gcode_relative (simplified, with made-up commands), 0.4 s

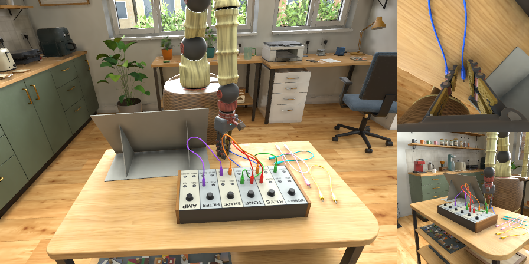R 384 113 21, -4 -3 -100, 63 -78 0, 23. Base. Camera 1210 -8 576, -88 1 -48, 3 100 -4

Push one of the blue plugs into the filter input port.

G91 G1 X0.3 Y0.2 Z0.4 A0.0 B0.0 C0.0 S7.0
